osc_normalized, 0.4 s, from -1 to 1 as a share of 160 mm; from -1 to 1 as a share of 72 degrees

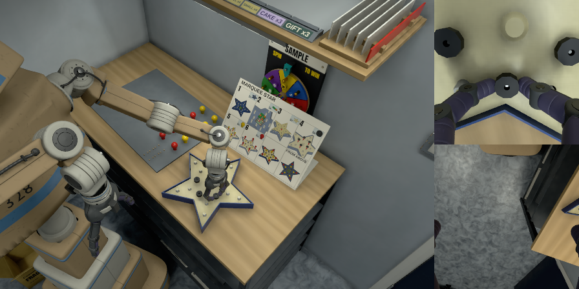R 347 -21 403, 0 0 -100, 0 100 0, 126, tips 0 -74 146, 0 74 147. L 456 355 44, 0 0 -100, 51 86 0, 19, tips 0 18 145, 0 -17 146. Base. Camera 718 -253 1158, -25 58 -77, 91 41 1

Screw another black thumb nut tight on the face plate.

[0.002, 0.001, 0.000, 0.000, 0.000, 0.000, -1.00, 0.000, 0.000, 0.000, 0.000, 0.000, 0.000, -0.001, 0.002, 0.041, -0.001, 0.003, 0.050, 0.60, 0.000, 0.071, 0.019, 0.000, -0.097, 0.027, 0.000, 0.000, 0.000]
